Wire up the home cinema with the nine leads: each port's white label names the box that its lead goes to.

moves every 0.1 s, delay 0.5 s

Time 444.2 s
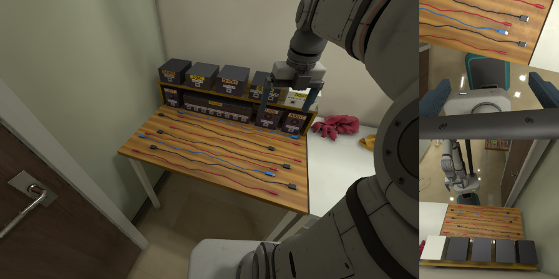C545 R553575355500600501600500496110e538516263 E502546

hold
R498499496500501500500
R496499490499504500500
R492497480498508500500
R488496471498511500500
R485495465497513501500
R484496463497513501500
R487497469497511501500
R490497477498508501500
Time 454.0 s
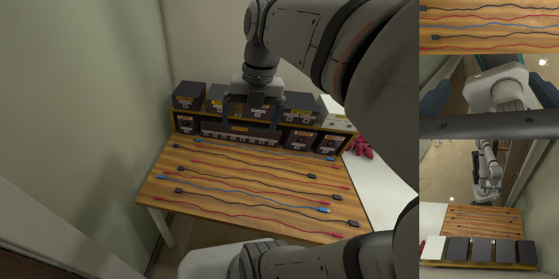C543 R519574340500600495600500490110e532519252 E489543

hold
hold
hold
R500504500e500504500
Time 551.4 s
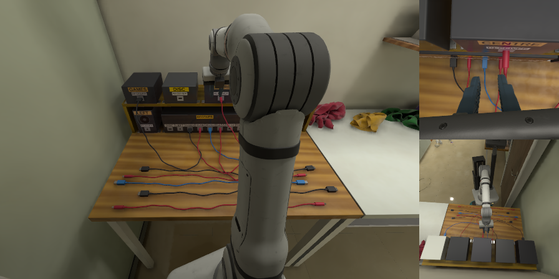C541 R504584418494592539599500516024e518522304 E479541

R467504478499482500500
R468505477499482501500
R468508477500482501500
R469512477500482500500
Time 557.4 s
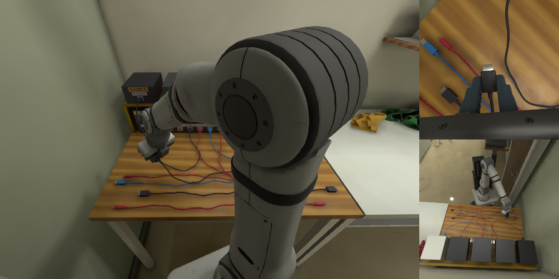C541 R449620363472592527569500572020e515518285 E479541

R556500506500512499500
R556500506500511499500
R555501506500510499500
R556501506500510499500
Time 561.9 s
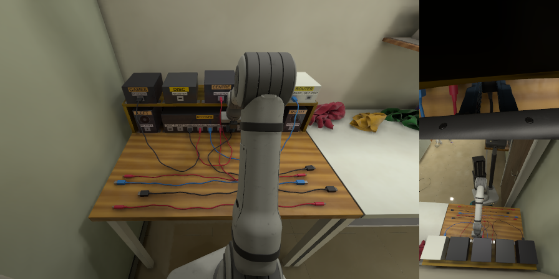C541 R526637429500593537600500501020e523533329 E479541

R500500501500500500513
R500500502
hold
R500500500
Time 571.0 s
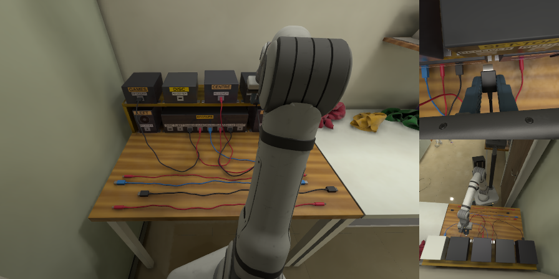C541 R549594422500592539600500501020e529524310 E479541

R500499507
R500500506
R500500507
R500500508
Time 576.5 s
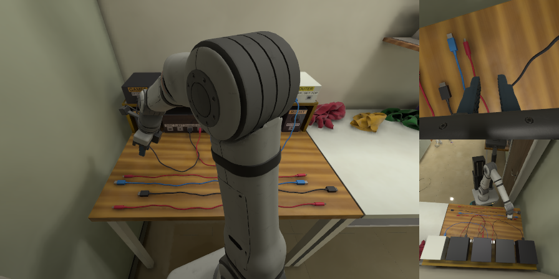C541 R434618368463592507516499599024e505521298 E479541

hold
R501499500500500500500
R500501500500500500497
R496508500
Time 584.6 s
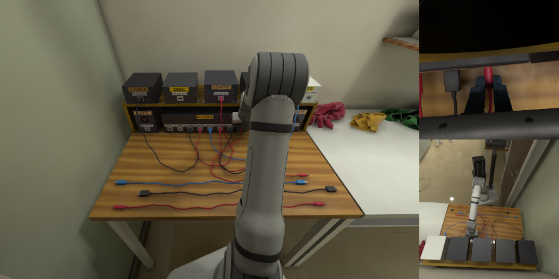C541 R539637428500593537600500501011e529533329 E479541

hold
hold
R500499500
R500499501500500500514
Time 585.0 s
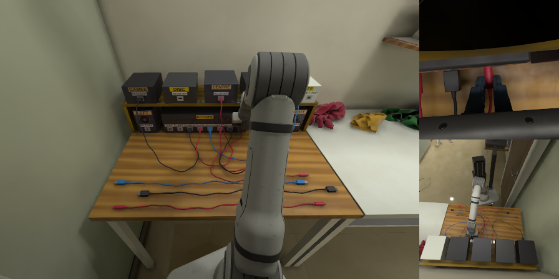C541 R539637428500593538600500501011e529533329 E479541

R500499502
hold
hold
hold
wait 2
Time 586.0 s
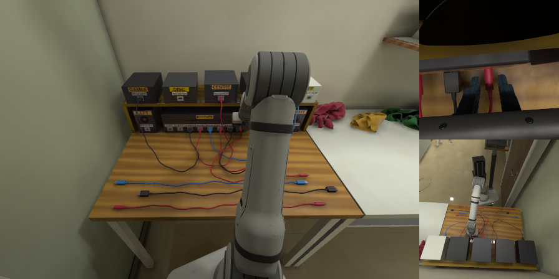C541 R539637428500592539600500501025e529533328 E479541

R500476468
R501464468500501500500
R501457471499503500500
R501454474499507500500
R502455475500512500500
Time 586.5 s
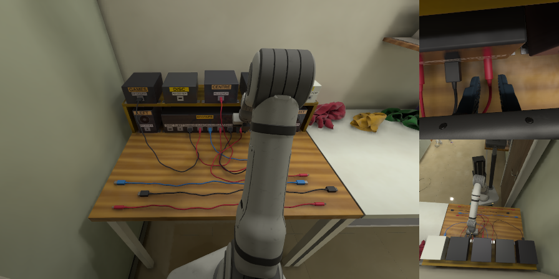C541 R539635423500592539600500501025e528531325 E479541

R504460476500516500500
R506467477500518500500
R510478479499519500500
R514486480499519500500
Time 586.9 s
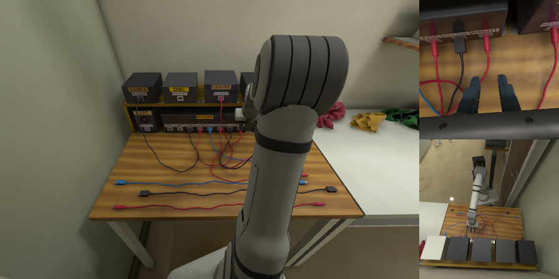C541 R539620410501592539600500498025e527523308 E479541

R518494481500519500500
R521500481500518500500
R524505481500518500500
R525507482500519500500
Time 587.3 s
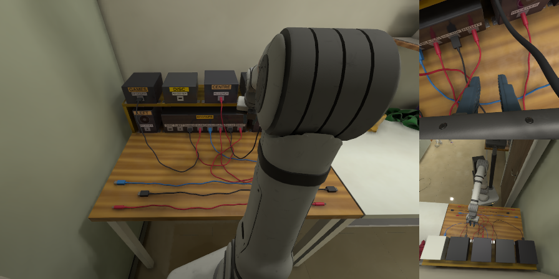C541 R541604400510592538597501474025e524519292 E479541

R524507481500519500500
R524507481499518499500
R524507480499518499500
R525508481500519500500
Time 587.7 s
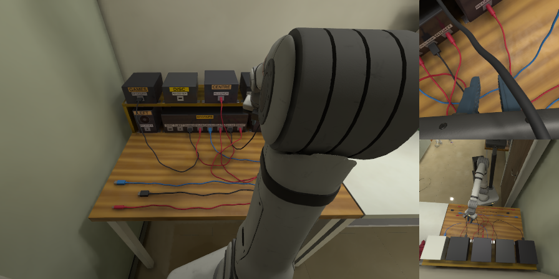C541 R549602391519592534586501449025e523518286 E479541

R525507481501519500500
R524507480501519500500
R524506479501519500500
R525505478502519501500
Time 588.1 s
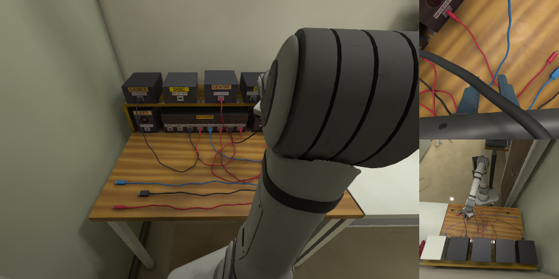C541 R559606383528592526569500427025e523518284 E479541

R526504477503519501500
R526504474505519502500
R526508472507520503500
R526514470510520505500
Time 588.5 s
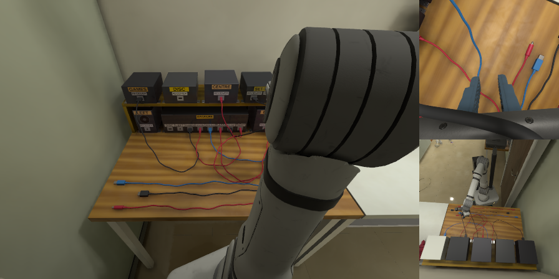C541 R570609375534592517546499411025e524518284 E479541

R522527472512517507500
R502497495501499501500
R496487499501495503500
hold
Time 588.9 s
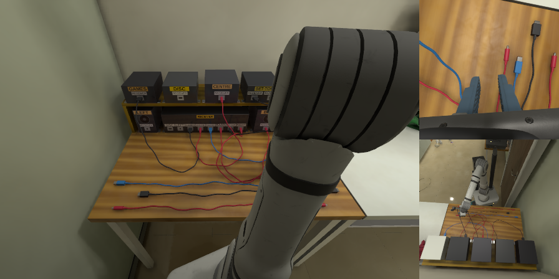C541 R580613368542591501522491403025e527519287 E479541

R501503500507501505500
hold
R499499501
R499500501
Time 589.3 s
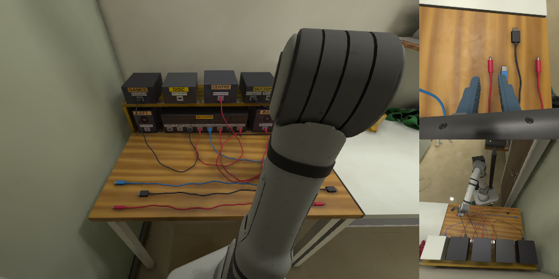C541 R583614367550586489512481402025e528520296 E479541

hold
R499500501
R499500502
R498501502
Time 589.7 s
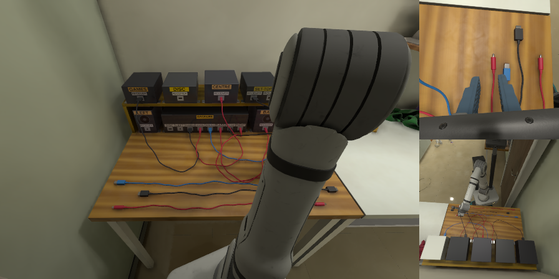C541 R584615366547588492510485402025e529520294 E479541

hold
R499500501
hold
hold
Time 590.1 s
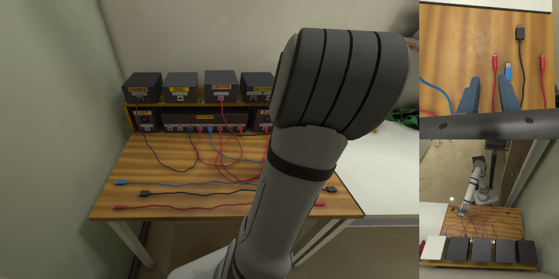C541 R583615367546588493510486401025e528520294 E479541

R496499504502497502500
R491498510503495503500
R484497519503491505500
R477497527504488507500
R473497530504485508500
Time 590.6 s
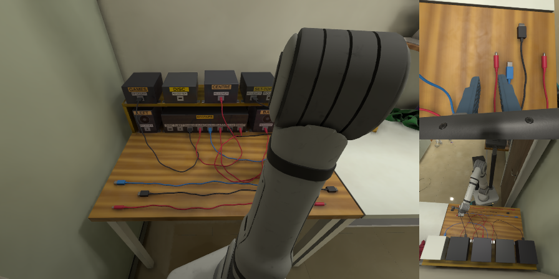C541 R583616367546589494511487401025e528520294 E479541

R472497528504484508500
R473497524504483508500
R474497519504483508500
R477498513504483507500
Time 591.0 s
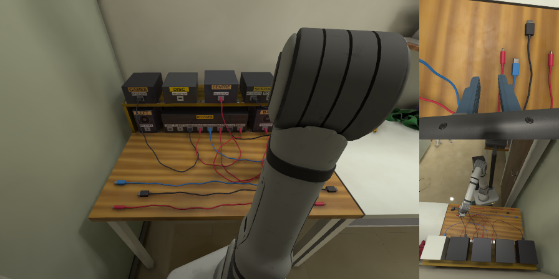C541 R579615372543590499518490402025e528520294 E479541

R479499508503483506500
R481499503503482506500
R481499501503482507500
R482500499503482507500
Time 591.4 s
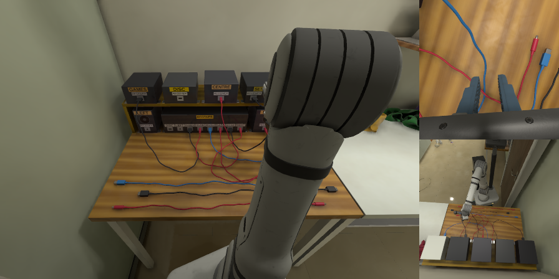C541 R568614383531594512540499408025e527520295 E479541

R482500499502482506500
R481499499502482506500
R481499499501482507500
R481500498501482507500
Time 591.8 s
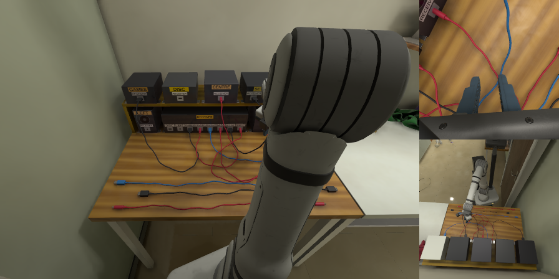C541 R558613387518596523562508422025e526519292 E479541

R481500498500482507500
R481499498500482506500
R482499498500482506500
R481500496499482507500
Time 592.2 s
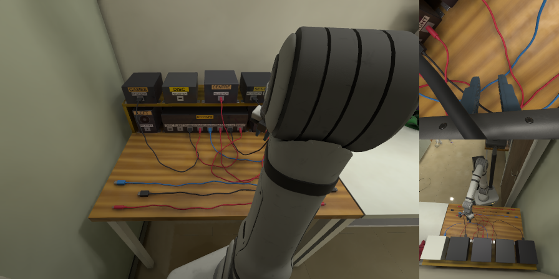C541 R550613387502596529579516441025e525519289 E479541

R480500495499482507500
R478500493499482506500
R477499489498482506500
R475500487498483506500
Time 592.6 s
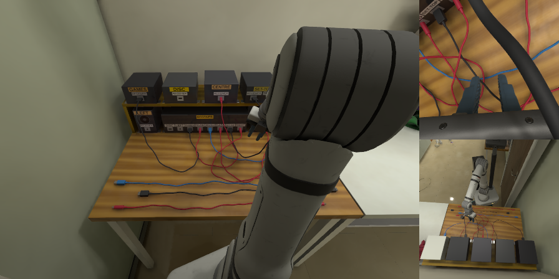C541 R542613386485595528590525464025e526519289 E479541

R474500485498483506500
R472500482497483506500
R472500481497484506500
R470501479497485506500
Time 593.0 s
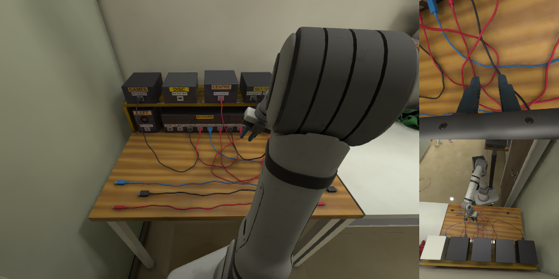C541 R534613384470593521594533489025e526519291 E479541

R469501477496485505500
R469501475496485505500
R468500475497485505500
R468500473496485505500
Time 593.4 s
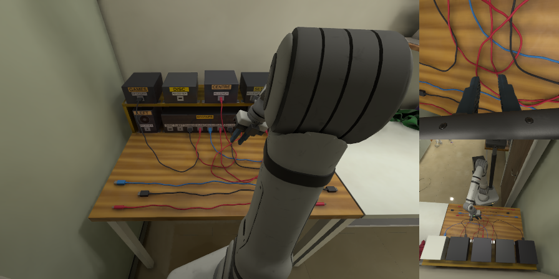C541 R523613377458591508591541511025e526519292 E479541

R467500473496485505500
R467501473496486505500
R468501472496486504500
R469501473495486504500
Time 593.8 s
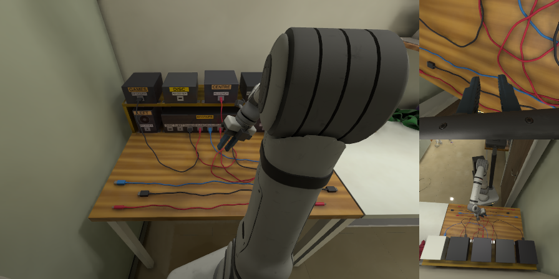C541 R509614368451587493583548529025e524519291 E479541

R469500473495486504500
R473500477496487503500
R479500482497490502500
R488500490498495502500
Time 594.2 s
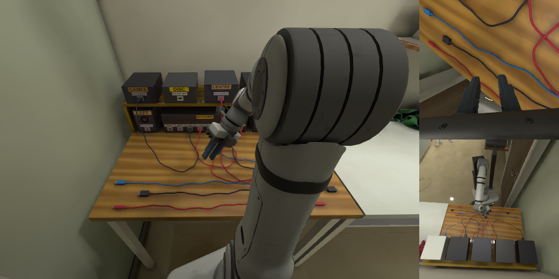C541 R495614356449583478571555543025e522519289 E479541

R496500496499498501500
hold
hold
hold
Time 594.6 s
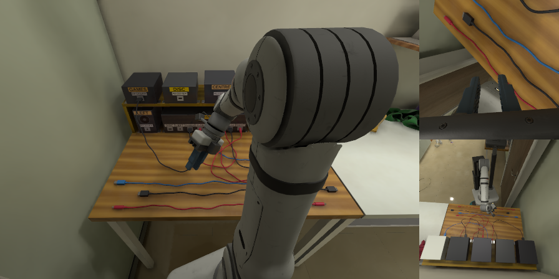C541 R482614345451579462559561553025e520519289 E479541

R504500501500503500500
R509501503501507499500
R516502505503512498500
R521502506504516498500
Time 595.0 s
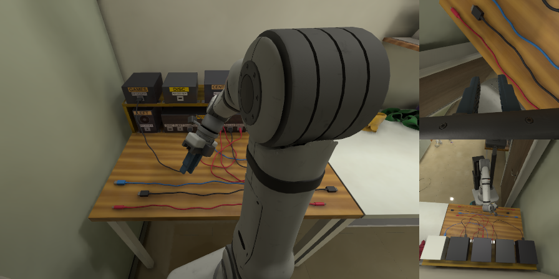C541 R479614342452577459555563554025e519519290 E479541

R520501505503515498500
R516501505503512498500
R514502505503510498500
R514501504502509498500
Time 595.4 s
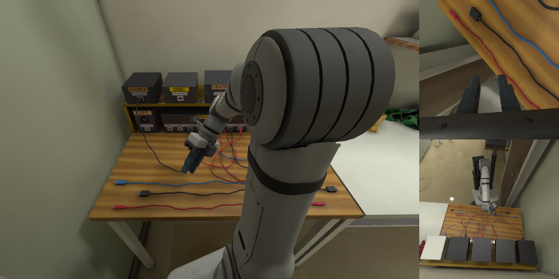C541 R481615343451578461558563552025e520519289 E479541

R514501504502509498500
R513501504502509498500
R514501503502510498500
R515501504502511498500
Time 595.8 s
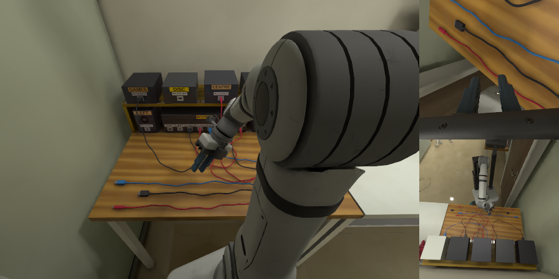C541 R489615345446581476569559542025e522518282 E479541

R520502506502514497500
R525502507503517496500
R528503507503518495500
R529502507503519495500
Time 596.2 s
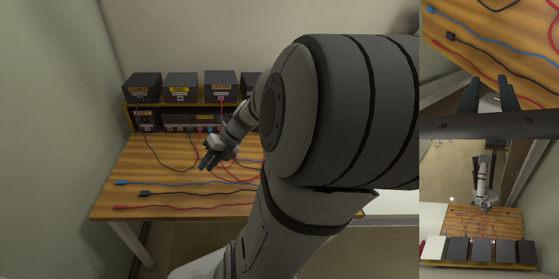C541 R495616347445583486576556533025e522518277 E479541

R529502508503519494500
R530503507502519494500
R530503507502519494500
R530502507502519494500
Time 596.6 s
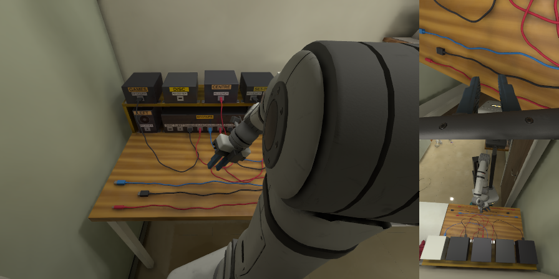C541 R503617349447585500583552519025e521518272 E479541

R530502506501519494500
R530503506501519494500
R530502506501519494500
R530502505500518494500
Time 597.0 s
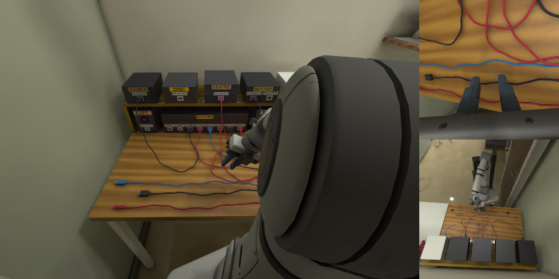C541 R516618353456588517589545496025e519518267 E479541

R531502505500518494500
R531502506499519493500
R530502505499519493500
R531502505499518494500
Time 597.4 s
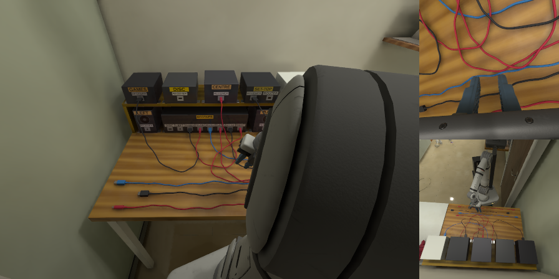C541 R529619355470591529588538472025e517519264 E479541

R531502504498518494500
R531502503498518494500
R530502504498518494500
R530502503497518494500
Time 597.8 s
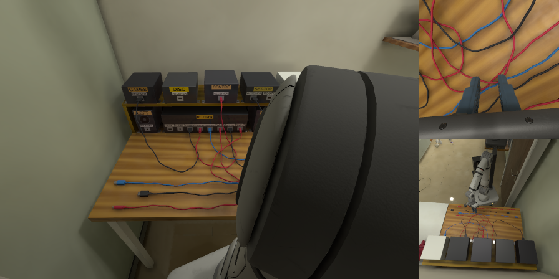C541 R542619358487593535580531448025e516519264 E479541

R530502503497519494500
R531502503497519494500
R530503502496518495500
R529503502496518495500
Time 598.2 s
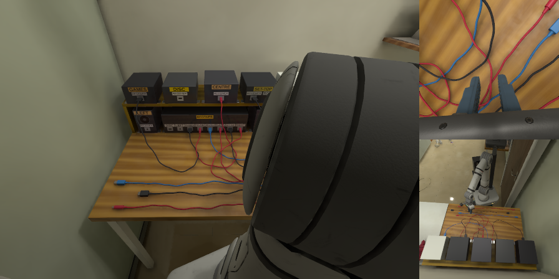C541 R555620359505594534565523428025e518518268 E479541

R528506501496518495500
R525510501495518495500
R522514501495518496500
R519516501496516496500
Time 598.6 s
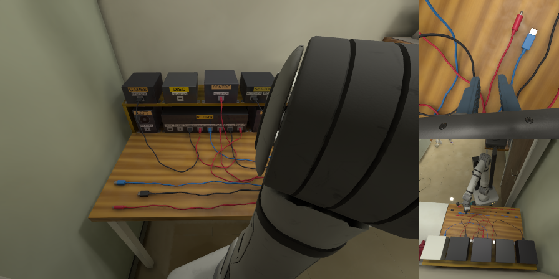C541 R568621361521594527545515412025e521518274 E479541

R515513500497512497500
R509509499497509498500
R504504499
R501502500
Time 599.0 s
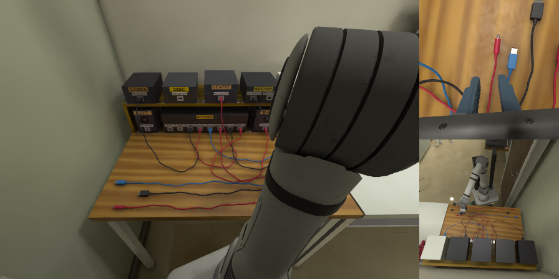C541 R580624361532594513521507402025e526518285 E479541

hold
hold
R505504500
R510509500500499500500
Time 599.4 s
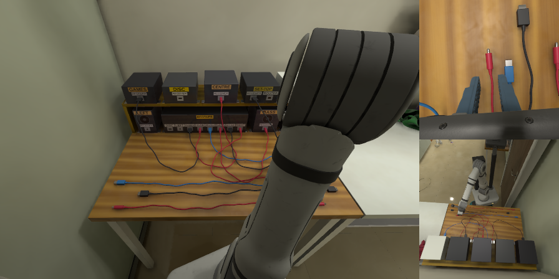C541 R587630361538593502502501400025e531520294 E479541

R514515500500498500500
R515518500500497500500
R513519500
R508518500500499500500
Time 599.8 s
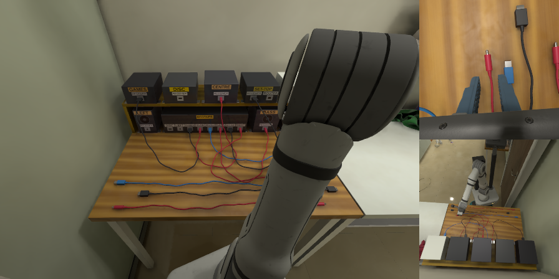C541 R587630362538593501501501400025e531520295 E479541

R503515500
R500512500
R500506501
R500502500
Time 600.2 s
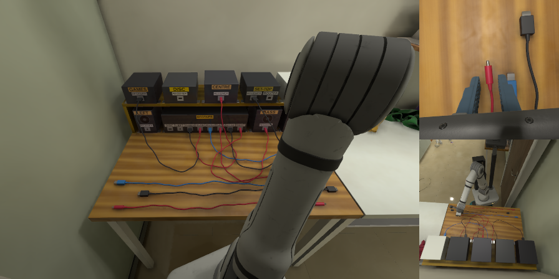C541 R593637362538593502504501400025e535521299 E479541

hold
R500500500500500500475
hold
hold
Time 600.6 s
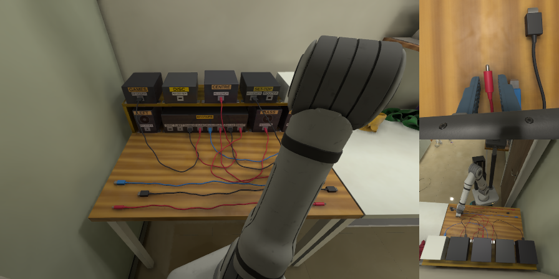C541 R594643362538593502504501400025e538523304 E479541

hold
hold
hold
hold
hold
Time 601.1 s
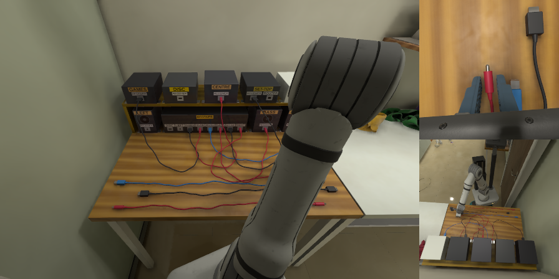C541 R595643362538593502504501400016e539523304 E479541

R500490500500497500500
R501478501500495500500
R502465502500491500500
R505458506500487500500
R512461510500484500500
R518471515500483500500
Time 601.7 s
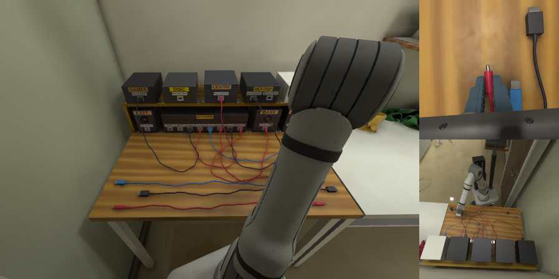C541 R594643362538593502505500400011e539523304 E479541

R522482519500481500500
R523489521500480500500
R520494523500480500500
R516498525500481500500
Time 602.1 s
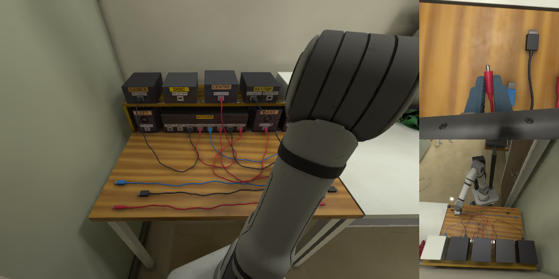C541 R596628364537592508520501402011e534520296 E479541

R510500526501481499500
R506501527501480499500
R502503528500480500500
R500504529500480500500
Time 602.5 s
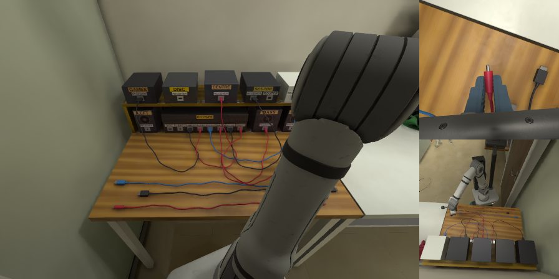C541 R605620371533593518547500411011e536521296 E479541

R499505529500481500500
R498505529500481500500
R498506529500480500500
R498505529501480500500
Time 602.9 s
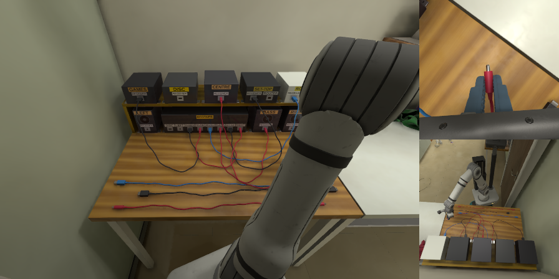C541 R609620383527592527570500428011e542523301 E479541

R498505528501481500500
R498505528500481500500
R497508529500481500500
R498511530500481500500
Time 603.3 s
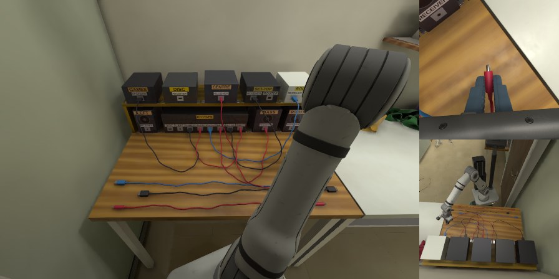C541 R608623395519593533587500451011e547527309 E479541

R498518531500484500500
R499525529501488500500
R499525523501493500500
R499519516500497500500
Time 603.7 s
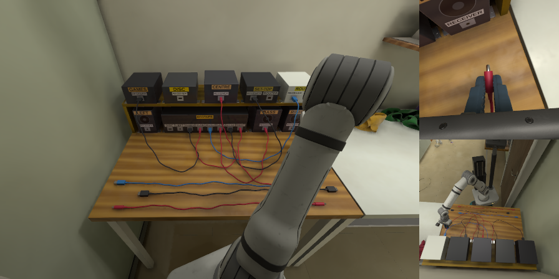C541 R608625407509593537598500478011e552532317 E479541

R499510508500499500500
hold
hold
hold
